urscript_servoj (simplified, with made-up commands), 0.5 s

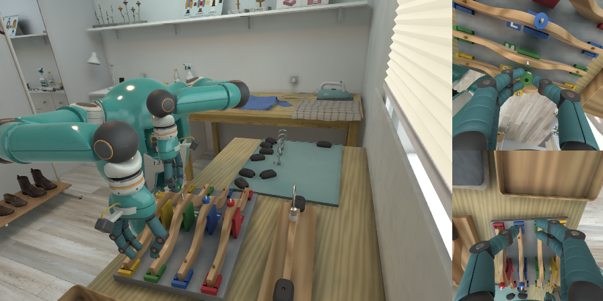R joints 105 74 -74 79 -80 93 0, 570 -345 174, 0 1 -100, -88 -47 0, 27, tips 0 -22 146, 12 21 147, -12 22 147. L joints 118 15 -67 81 -86 97 44, 402 -149 173, 1 0 -100, 67 -74 1, 10, tips 0 15 145, 12 -13 147, -12 -13 147. Torso joints 424. Base. Camera 1004 -513 563, -66 63 -40, 71 70 -7
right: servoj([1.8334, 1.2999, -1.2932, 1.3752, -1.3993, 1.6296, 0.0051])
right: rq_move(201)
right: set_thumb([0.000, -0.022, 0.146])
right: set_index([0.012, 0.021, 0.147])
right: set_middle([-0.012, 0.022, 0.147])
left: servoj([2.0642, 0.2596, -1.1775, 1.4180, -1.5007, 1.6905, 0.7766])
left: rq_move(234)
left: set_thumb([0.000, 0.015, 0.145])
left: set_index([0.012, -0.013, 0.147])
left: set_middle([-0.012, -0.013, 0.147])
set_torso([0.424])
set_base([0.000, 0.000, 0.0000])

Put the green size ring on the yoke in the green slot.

left: servoj([2.0578, 0.2641, -1.1797, 1.4094, -1.4992, 1.6901, 0.7872])
left: rq_move(255)
left: set_thumb([0.000, 0.002, 0.140])
left: set_index([0.012, -0.002, 0.143])
left: set_middle([-0.012, -0.004, 0.143])
set_base([0.000, 0.000, 0.0001])
